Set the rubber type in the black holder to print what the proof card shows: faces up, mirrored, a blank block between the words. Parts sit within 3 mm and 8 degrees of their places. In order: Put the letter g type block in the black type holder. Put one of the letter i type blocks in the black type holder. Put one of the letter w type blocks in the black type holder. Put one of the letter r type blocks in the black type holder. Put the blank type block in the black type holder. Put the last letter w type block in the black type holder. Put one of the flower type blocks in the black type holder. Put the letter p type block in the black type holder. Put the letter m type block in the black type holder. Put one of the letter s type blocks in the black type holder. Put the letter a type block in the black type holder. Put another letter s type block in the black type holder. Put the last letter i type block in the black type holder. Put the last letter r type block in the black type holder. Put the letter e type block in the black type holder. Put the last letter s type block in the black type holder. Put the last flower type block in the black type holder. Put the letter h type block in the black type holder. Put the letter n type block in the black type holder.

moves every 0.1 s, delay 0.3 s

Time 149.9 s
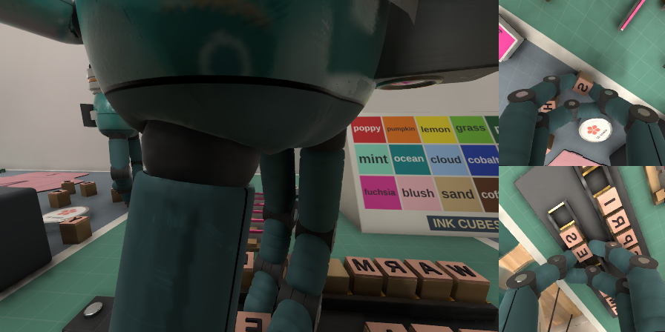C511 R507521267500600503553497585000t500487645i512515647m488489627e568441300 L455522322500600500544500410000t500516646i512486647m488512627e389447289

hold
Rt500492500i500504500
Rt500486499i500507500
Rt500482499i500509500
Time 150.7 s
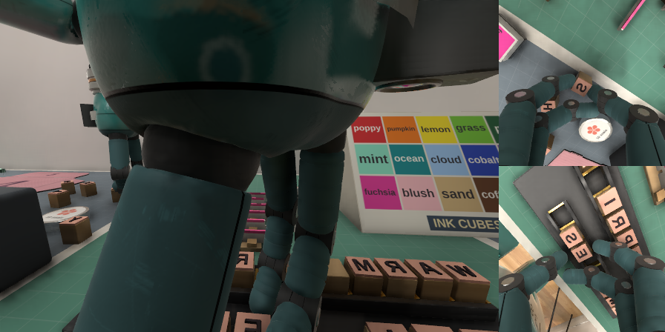C511 R507521267500600503553497585012t500475645i512520647m488487626e568441300 L455522322500600500544500410000t500514645i512485647m488512627e389447289

Rt500503500i500498500
hold
hold
R500484500 L500485500e500491497
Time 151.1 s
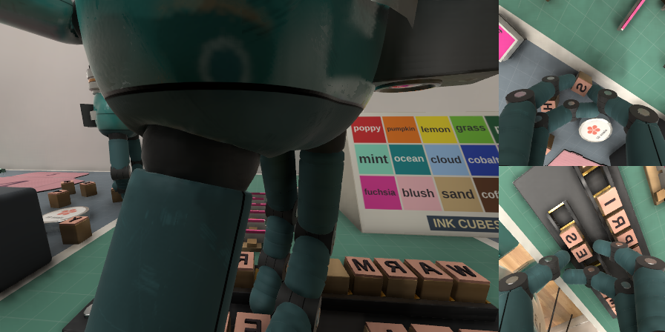C511 R507521267500600503553497585008t500478645i512520647m488487626e568441300 L455522322500600500544500410000t500514645i512485647m488512627e389447289

R503470502 L501471499e499485494
R514472508500498500500 L505471494
R528481517500496500500 L511480489
R541483526500494500500 L517484485500500500500
R550482531500493500500 L522485481
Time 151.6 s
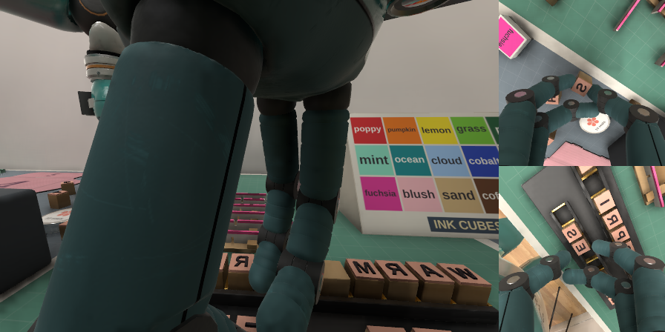C511 R507515267500600504553497585007t500479645i512520647m488487626e571437298 L455516322500600501544501410000t500514645i512485647m488512627e389444287

R555483532500493499500 L524487477501501500500
R557485530500493499500e564504460 L525491475
R559490525500493499500e560506454 L526494475
R562495520500493499500e553509450 L527496475500501500500
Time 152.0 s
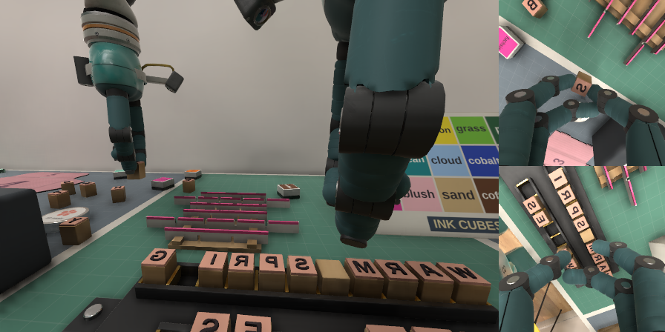C511 R523506277499600503546497589007t500479645i512520647m488487626e595437291 L461508315500600501544501410000t500514645i512486647m488512627e392441288

R563495517500493499500e546509447 L527497475501501500500
R563492515500493499500e538506445 L527497476
R563489514500492499500 L526499476
R563486515500491499500 L526500475500501500500
